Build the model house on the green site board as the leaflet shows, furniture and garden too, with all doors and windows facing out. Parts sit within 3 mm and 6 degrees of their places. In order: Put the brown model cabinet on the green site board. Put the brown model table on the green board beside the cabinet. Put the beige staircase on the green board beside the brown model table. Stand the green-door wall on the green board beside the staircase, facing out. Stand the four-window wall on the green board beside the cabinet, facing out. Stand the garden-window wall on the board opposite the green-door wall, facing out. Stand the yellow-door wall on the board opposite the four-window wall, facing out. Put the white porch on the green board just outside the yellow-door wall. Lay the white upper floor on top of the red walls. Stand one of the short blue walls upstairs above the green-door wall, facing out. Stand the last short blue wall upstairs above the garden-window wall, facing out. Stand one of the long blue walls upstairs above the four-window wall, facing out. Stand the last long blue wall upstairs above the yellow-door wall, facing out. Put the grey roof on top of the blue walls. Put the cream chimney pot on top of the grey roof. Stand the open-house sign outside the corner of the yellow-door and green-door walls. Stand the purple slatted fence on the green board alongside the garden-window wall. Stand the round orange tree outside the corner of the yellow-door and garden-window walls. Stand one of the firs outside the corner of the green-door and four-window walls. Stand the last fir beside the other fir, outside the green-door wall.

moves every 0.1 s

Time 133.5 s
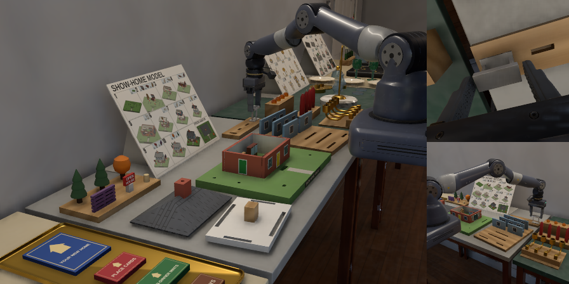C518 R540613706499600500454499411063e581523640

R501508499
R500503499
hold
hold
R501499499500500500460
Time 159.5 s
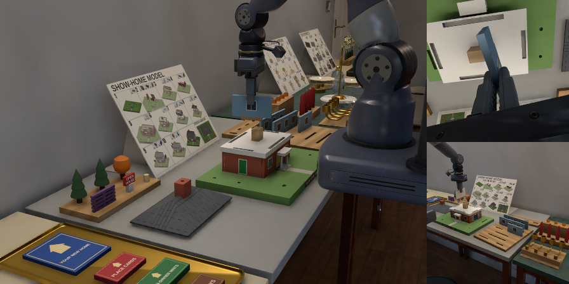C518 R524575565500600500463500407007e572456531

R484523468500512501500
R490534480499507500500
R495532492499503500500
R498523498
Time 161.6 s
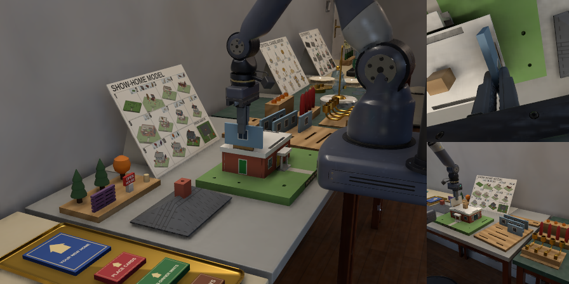C518 R519592556500600500452500412007e558462534

R500504500
R501504500
R501504500
R501504500
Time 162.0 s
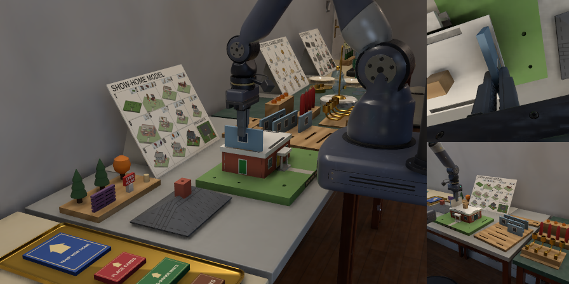C518 R519594556500600500452500412007e557463535

hold
R501499500
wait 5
R500500500500500500514
R500500500500500500512
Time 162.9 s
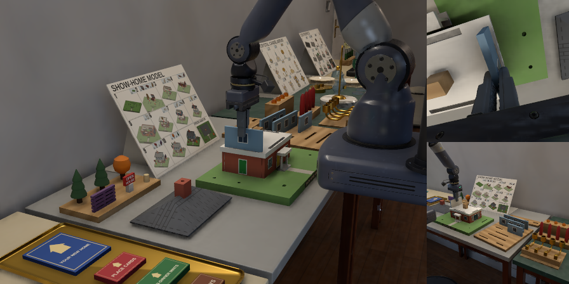C518 R519595556500600500452500412007e556463535

hold
hold
hold
R501494500
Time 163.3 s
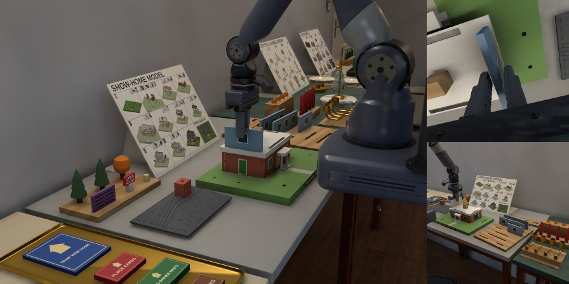C518 R519594556500600500452500412019e556463535

R501486500
R503478504
R506474510500501500500
R513479523500504500500
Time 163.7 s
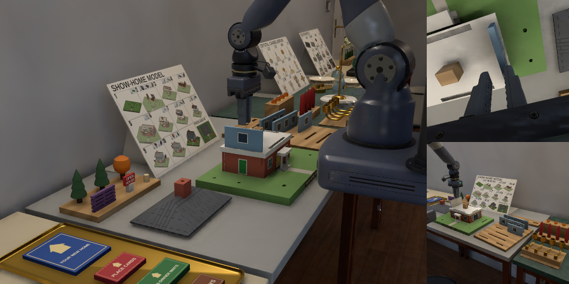C518 R521585559500600500451500413019e563460533

R522488539500508500504
R526497548500513500500
R527502549500517500500
R527505547500520500500
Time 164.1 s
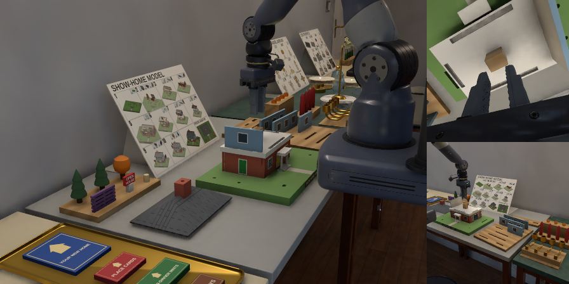C518 R532584579499600499434499425023e569459540

R526507547501522500500
R525507546501522499500
R526507546501523499500
R526507546501523500500
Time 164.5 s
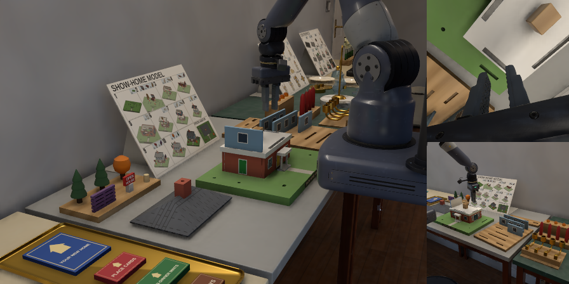C518 R544587599500600500413500452023e572463551

R526507546501523500500
R525506545500523500500
R525506545500522500500
R525506545501522500500
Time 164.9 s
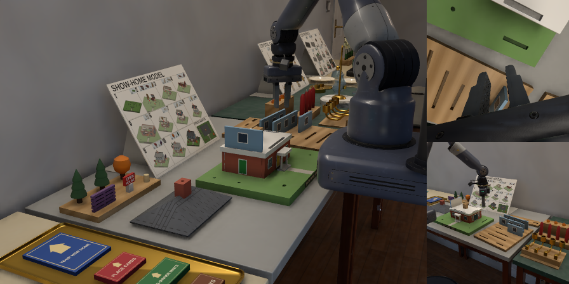C518 R555590619499600499401499484023e576469564

R525506546501523499500
R525506545501522499500
R525506545501522500500
R525506546501523500500
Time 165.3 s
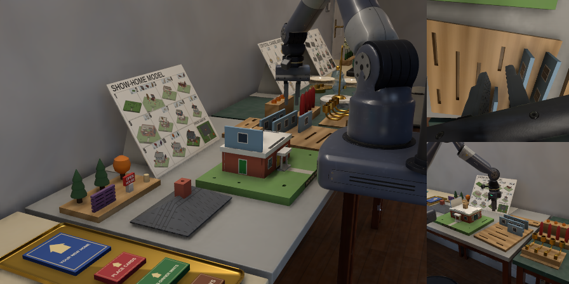C518 R566592639500600500402500518023e581477575

R525506546500522500500
R525507545500521500500
R526509547501520500500
R525513546501516500500
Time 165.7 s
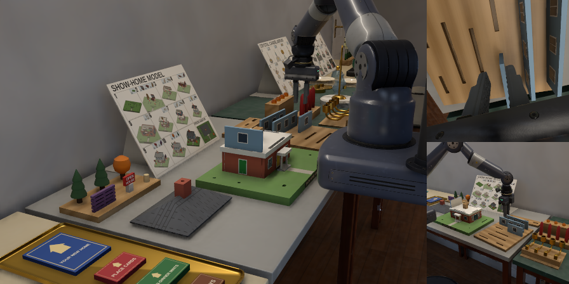C518 R578596659500600500412500548023e586490587

R524519544501511500500
R517521532501506500500
R509520517501503500500
R503513506
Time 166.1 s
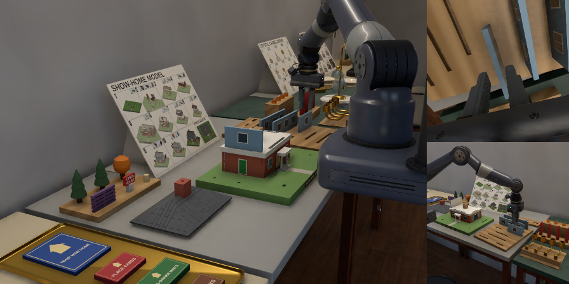C518 R584605671499600500417499555023e590505597

R501505500
hold
hold
hold
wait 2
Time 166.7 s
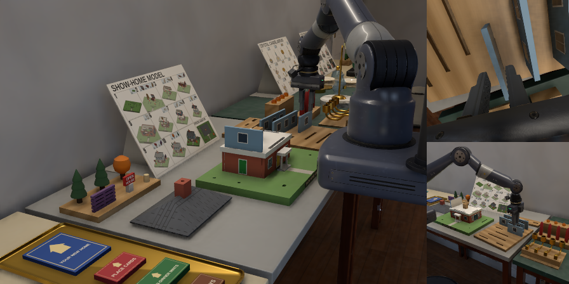C518 R584605671499600501416499555023e590506597

R499499498
hold
hold
R500500499
R500505499
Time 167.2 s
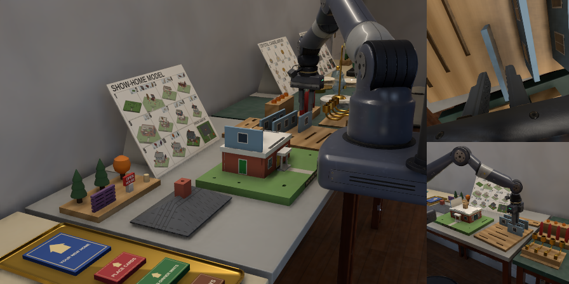C518 R584605671499600501416499555023e590506597

R500511499
R500515499
R500516499500500500492
R500513499
